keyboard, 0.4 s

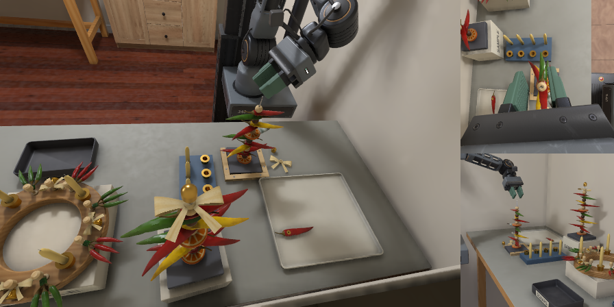R 115 279 428, -67 71 -23, -32 1 95, 31. Base. Camera 1392, 10 78 61, 99 -13 0

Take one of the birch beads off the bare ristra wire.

> f47
